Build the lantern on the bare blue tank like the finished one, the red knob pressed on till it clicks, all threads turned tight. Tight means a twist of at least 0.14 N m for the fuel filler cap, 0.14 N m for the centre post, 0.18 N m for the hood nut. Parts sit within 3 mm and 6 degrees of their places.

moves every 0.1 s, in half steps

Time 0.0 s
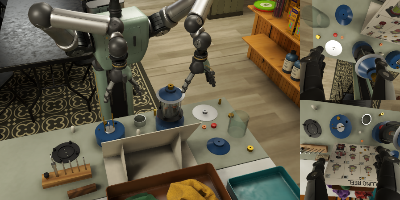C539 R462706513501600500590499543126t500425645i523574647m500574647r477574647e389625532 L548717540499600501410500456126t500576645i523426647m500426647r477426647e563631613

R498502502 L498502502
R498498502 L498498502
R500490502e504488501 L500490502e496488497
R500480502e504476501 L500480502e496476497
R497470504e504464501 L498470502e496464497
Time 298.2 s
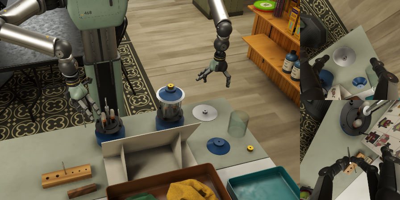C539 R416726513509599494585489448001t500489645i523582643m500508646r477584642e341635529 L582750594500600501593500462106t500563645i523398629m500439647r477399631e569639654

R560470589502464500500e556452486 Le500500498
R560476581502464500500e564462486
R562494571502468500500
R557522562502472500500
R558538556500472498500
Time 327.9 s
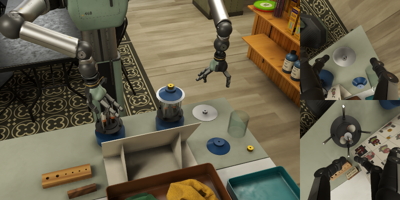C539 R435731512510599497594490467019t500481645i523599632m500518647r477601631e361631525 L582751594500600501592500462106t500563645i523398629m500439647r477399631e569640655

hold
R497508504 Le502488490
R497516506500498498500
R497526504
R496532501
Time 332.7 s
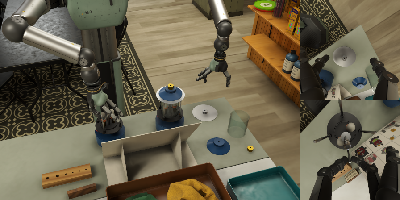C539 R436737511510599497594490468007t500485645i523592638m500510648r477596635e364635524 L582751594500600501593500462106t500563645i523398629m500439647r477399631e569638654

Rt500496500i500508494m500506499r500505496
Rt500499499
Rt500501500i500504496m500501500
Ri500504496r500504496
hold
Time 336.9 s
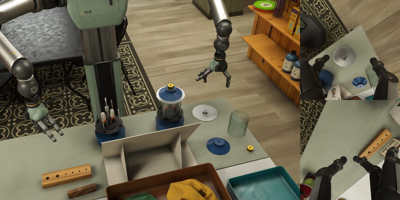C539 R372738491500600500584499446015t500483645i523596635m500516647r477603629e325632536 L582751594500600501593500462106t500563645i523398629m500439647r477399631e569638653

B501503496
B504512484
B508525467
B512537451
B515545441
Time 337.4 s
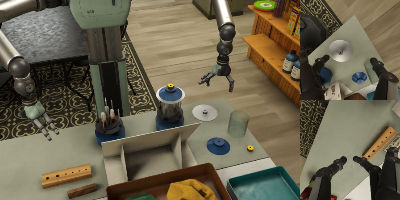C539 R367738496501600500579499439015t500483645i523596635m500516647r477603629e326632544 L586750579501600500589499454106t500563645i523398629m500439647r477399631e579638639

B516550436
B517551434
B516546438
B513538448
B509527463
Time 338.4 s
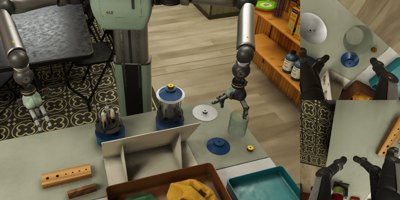C539 R361738512501600499560499420015t500483645i523596635m500516647r477603629e333632570 L593750535501600500574500432106t500563645i523398629m500439647r477399631e603638595

hold
hold
hold
hold
hold
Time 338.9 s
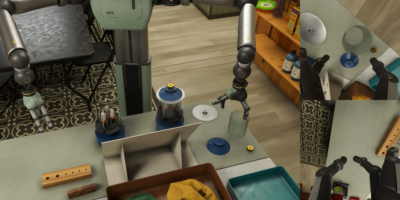C539 R362738511500600500560500420015t500483645i523596635m500516647r477603629e333632569 L594751534500600501574500432106t500563645i523398629m500439647r477399631e603638595

hold
L507504505
L519510510
L533516517500498502500
L541518518500496502500
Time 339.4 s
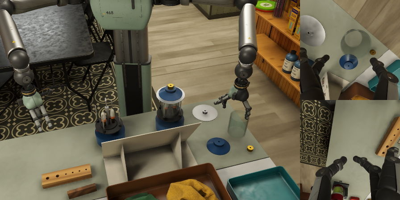C539 R362738511500600500560499420015t500483645i523596635m500516647r477603629e333632569 L598752536500600500574500433106t500563645i523398629m500439647r477399631e603638596

L535516517
L522510512
L511506508502500500500
L505504505
L502502502500500500500
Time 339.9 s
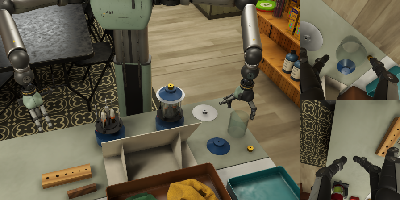C539 R362738511500600500560499420015t500483645i523596635m500516647r477603629e333632569 L604755539499600501575502433106t500563645i523398629m500439647r477399631e603639597

hold
hold
hold
hold
L498512500500498500500
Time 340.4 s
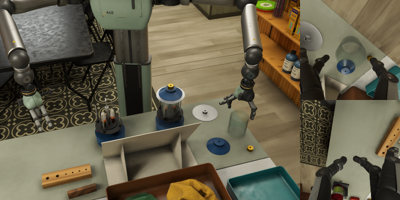C539 R362738511500600500560499420015t500483645i523596635m500516647r477603629e333632569 L604755539499600501575501434106t500563645i523398629m500439647r477399631e603639597

L496522499
L496532501
L498536502
L498528502
L498516502e496508497
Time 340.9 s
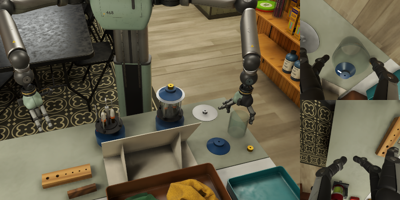C539 R362738511500600500560500420015t500483645i523596635m500516647r477603629e333632569 L604762538499600501575502434106t500563645i523398629m500439647r477399631e602640592

hold
hold
hold
Lt500497500m500502500r500498498
Lt500494500m500505500
Lt500491500m500508500
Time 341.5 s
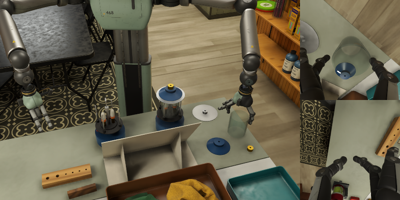C539 R362738511500600500560499420015t500483645i523596635m500516647r477603629e333632569 L604763538499600501575501434103t500560645i523398629m500440647r477400631e602641593

Lt500490500m500511500
Lt500501500m500503500r500498498
Lt500499501i500504503m500506501r500500499
Lt500497501i500506505m500508501r500504503
Lt500492500i500506505m500512500r500506505
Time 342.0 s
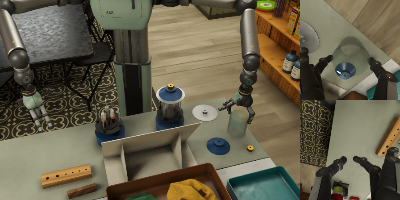C539 R362738511500600500560499420015t500483645i523596635m500516647r477603629e333632569 L604763539499600501575501434088t500556646i523402632m500450647r477405635e602641593

Lt500491500i500506505m500511500r500506504
Lt500491500i500506505m500511500r500504503
Lt500491500i500507505m500512500
Li500507504r500505503
Li500507504r500502501
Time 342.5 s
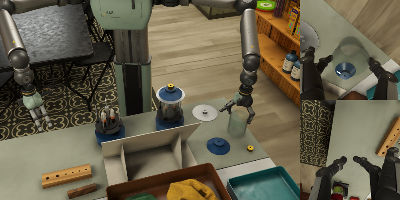C539 R362738511500600500560500420015t500483645i523596635m500516647r477603629e333632569 L604763538499600501575501434087t500554645i523411640m500450647r477412640e602641593

Li500507504
Li500507504r500502501
L500498502i500507504r500504502
L500486502
L498470502i500504502r500504502
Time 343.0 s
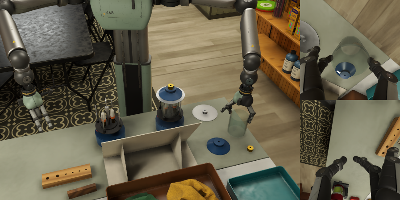C539 R362738511500600500560500420015t500483645i523596635m500516647r477603629e333632569 L604761538499600501575502434087t500554645i523420644m500450647r477415642e602641593

L486446497498504500500r500504502
L469424492498510500500
L446412485500518500500r500504502
L425410479500524500500
L411414475500528500500
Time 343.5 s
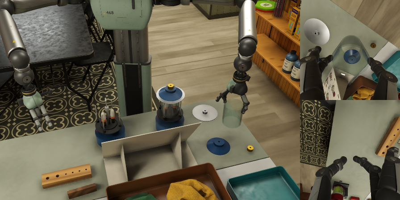C539 R362737511500600500560499420015t500483645i523596635m500516647r477603629e333632569 L593742535499600500567501425087t500554645i523421645m500450647r477420644e604638599

L409420476502530498500
L407422476502532498500
L406426478500530500500
L416434484500528500500
Re502498500 L427444488500524500500e484472454
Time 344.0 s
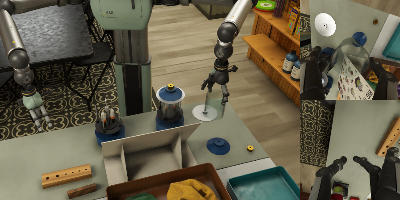C539 R362738511500600500560500420015t500483645i523596635m500516647r477603629e333632569 L569722528500600501543501410087t500554645i523421645m500450647r477420645e601635590

L429446490500522500500e481458451
L419438486500526500500e476444444
L407432488502530500500e467434437
L401428487502532500500e456416434
L398432489500534500500e445408436
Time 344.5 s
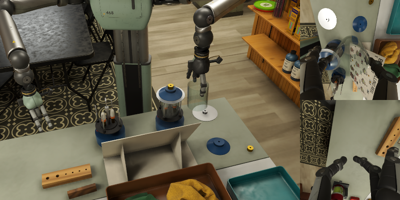C539 R362738511500600500560500420015t500483645i523596635m500516647r477603629e333632569 L546705524500600501519501402087t500554645i523421645m500450647r477420645e594619576

L394444492500534500500e439418437
L391460495500534500500e429428435
L387472494500538500500e421432436
L385478494502540500500e414442437
L380480497502538502500e414456441
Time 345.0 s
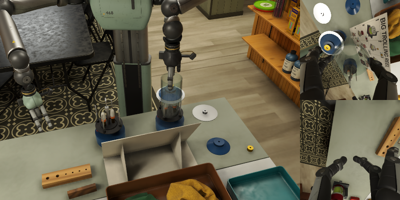C539 R362738511500600500560500420015t500483645i523596635m500516647r477603629e333632569 L513693521501600502482502402087t500554645i523421645m500450647r477420645e574600559

L380482501500538502500e409464444
L381482504500540500500e404468449
L383482506500538500500e401472454
L382482508500538502500e401474465
L382482512500538502500
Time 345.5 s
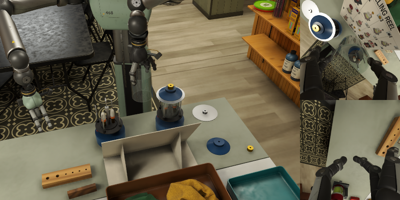C539 R362738511500600500560499420015t500483645i523596635m500516647r477603629e333632570 L484689521501600501451502413087t500554645i523421645m500450647r477420645e548592546

L385484515500538502500
L385484515500538502500
L385490516500538500500
L390498520500536500500e391488495
L407510519500530502500e409496499
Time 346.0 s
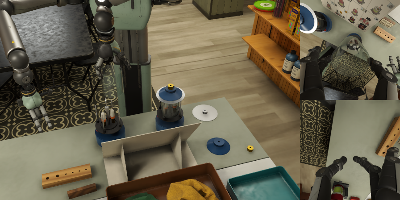C539 R361738511501600500560499420015t500483645i523596635m500516647r477603629e333632570 L449686525502600501422502437087t500554645i523421645m500450647r477420645e519589541

L432520515498522502500
L464530509500514502500
L491532504
L504524503
L504512503
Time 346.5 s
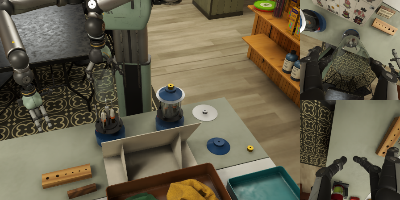C539 R362738511500600500560499420015t500483645i523596635m500516647r477603629e333632569 L442692526501600501417502444087t500554645i523421645m500450647r477420645e509592540

L502504502
hold
hold
hold
hold
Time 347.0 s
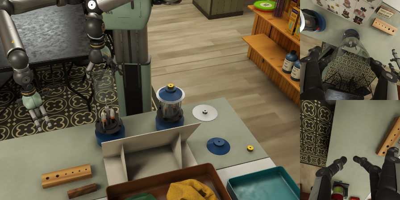C539 R361738511501600500560499420015t500483645i523596635m500516647r477603629e333632570 L441693527501600501417501444087t500554645i523421645m500450647r477420645e509593539

hold
hold
L504500503
L506500503
hold
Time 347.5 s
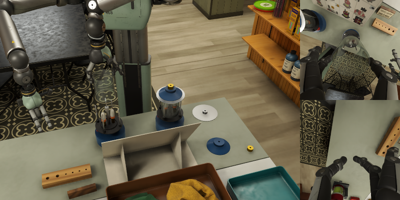C539 R362738511501600500560499420015t500483645i523596635m500516647r477603629e333632569 L442693527501600501417501444087t500554645i523421645m500450647r477420645e509592539

L506500503
hold
hold
hold
hold
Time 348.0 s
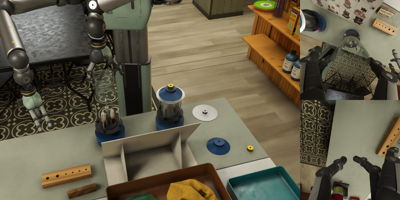C539 R362738511501600500560499420015t500483645i523596635m500516647r477603629e333632569 L442693527501600501417501444087t500554645i523421645m500450647r477420645e510592539

hold
hold
hold
L497508504
L495516503502500498500
L497532504
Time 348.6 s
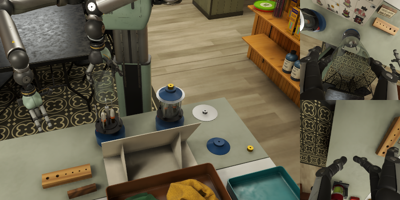C539 R362738511501600500560499420015t500483645i523596635m500516647r477603629e333632569 L441695527502600502417503444087t500554645i523421645m500450647r477420645e508594539

L500550502
L502568502
L502580500
L504588501
L504588503
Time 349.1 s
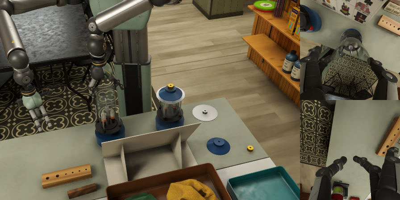C539 R362738511501600500560499420015t500483645i523596635m500516647r477603629e333632569 L441716527502600502417503444087t500554645i523421645m500450647r477420645e504605534

L502582502e482546488
L502576502e481542492
L502562502e487536493
L502546502e493528495
L502526502e496514497
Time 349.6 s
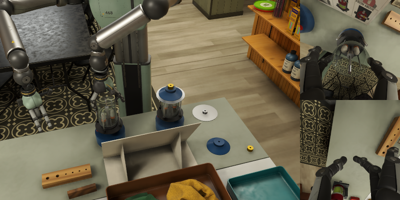C539 R362738511501600500560499420015t500483645i523596635m500516647r477603629e333632570 L441733527502600502417503444087t500554645i523421645m500450647r477420645e500617532

L504514503e496506499
Le500500500
L502502502
hold
hold
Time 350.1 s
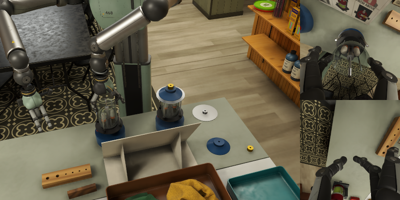C539 R362738511501600500560499420015t500483645i523596635m500516647r477603629e333632570 L441734527502600502417503444087t500554645i523421645m500450647r477420645e500619532

hold
hold
hold
hold
L504502501
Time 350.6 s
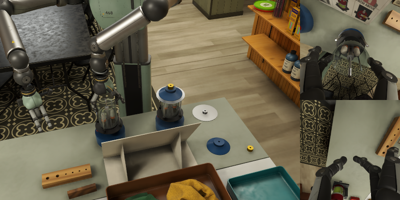C539 R362738511501600500560499420015t500483645i523596635m500516647r477603629e333632570 L441734527502600502417503444087t500554645i523421645m500450647r477420645e500619532

L506506501
L504510501
L504510501
L502510502
L502510502
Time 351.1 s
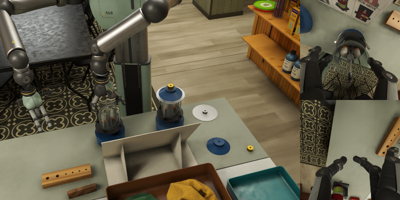C539 R362738511501600500560499420015t500483645i523596635m500516647r477603629e333632570 L441736526502600502417503444087t500554645i523421645m500450647r477420645e500620531

L502510502
L502510502
L502508502
L504500503
hold
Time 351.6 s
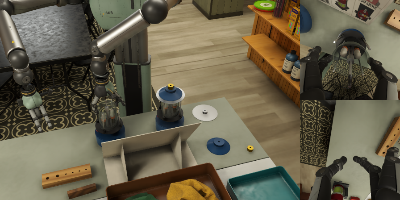C539 R362738511501600500560499420015t500483645i523596635m500516647r477603629e333632570 L442737526502600502417503444087t500554645i523421645m500450647r477420645e499621531

hold
L502500500
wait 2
Lt500494501m500509500r500501500
Lt500498500m500503500
Lt500501500m500499500r500499500
L504502503r500499500
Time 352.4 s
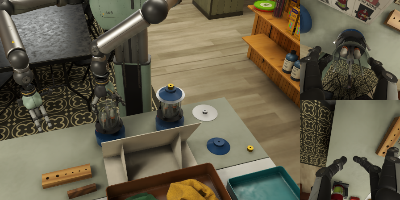C539 R362738511501600500560499420015t500483645i523596635m500516647r477603629e333632570 L441737526502600502417503444089t500555645i523421645m500449647r477420645e499621531

Lt500501500m500499500
Lt500501500m500499500
Lt500503500m500497500
Lt500503501
Li500498499r500499499
Lt500504500i500488493m500495500r500488493
Lt500504500i500486492m500494500r500486492
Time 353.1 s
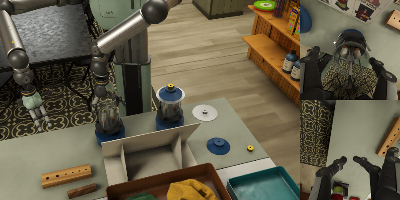C539 R362738511501600500560499420015t500483645i523596635m500516647r477603629e333632570 L442738526502600502417503444097t500559646i523419644m500445647r477418644e499621531

Lt500504499i500486492r500485491
Li500487491r500489492
Lt500501499i500490492r500493494
L502500502i500494495r500496496
L502494502t500499500r500493494
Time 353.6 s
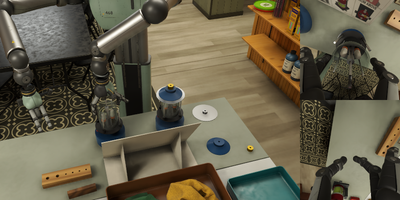C539 R362738511501600500560499420015t500483645i523596635m500516647r477603629e333632570 L442737526502600502417503444105t500563645i523402633m500440647r477404635e499621531

L502488502r500494494
L502476502i500496497r500494495
L504464503r500497497
L504450503
L504440501500502500500t500498500m500500499
